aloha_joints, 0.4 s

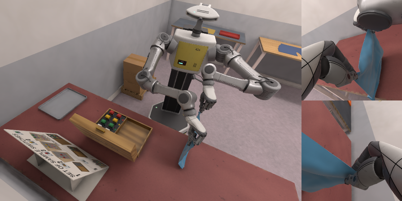R joints 68 20 -52 83 36 -59 3, 801 72 234, 49 -10 -86, 48 86 18, 0, tips 17 41 135, 18 54 135, 7 48 68, -11 47 60. L joints 75 51 -73 141 40 -110 121, 566 119 253, 22 -4 -97, -90 -39 -19, 0, tips 18 -50 133, 17 -59 137, 7 -49 68, -11 -47 60. Torso joints 715. Base. Camera 1169 -109 847, -69 -10 -71, -23 97 10
[1.305, 0.895, -1.270, 2.455, 0.701, -1.929, 2.116, 0.00, 0.018, -0.050, 0.133, 0.017, -0.059, 0.137, 0.007, -0.049, 0.068, -0.011, -0.047, 0.060, 1.195, 0.352, -0.912, 1.444, 0.621, -1.038, 0.059, 0.00, 0.017, 0.041, 0.135, 0.018, 0.054, 0.135, 0.007, 0.048, 0.068, -0.011, 0.047, 0.060, 0.715, 0.000, 0.000, 0.000]

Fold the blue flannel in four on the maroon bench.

[1.365, 0.730, -1.522, 2.380, 0.621, -1.903, 2.318, 0.00, 0.023, -0.087, 0.110, 0.028, -0.011, 0.106, 0.007, -0.048, 0.068, -0.011, -0.047, 0.060, 1.047, 0.435, -0.924, 1.528, 0.567, -0.964, 0.042, 0.01, 0.023, 0.086, 0.109, 0.028, 0.012, 0.107, 0.007, 0.048, 0.068, -0.011, 0.046, 0.061, 0.715, 0.000, 0.000, 0.000]
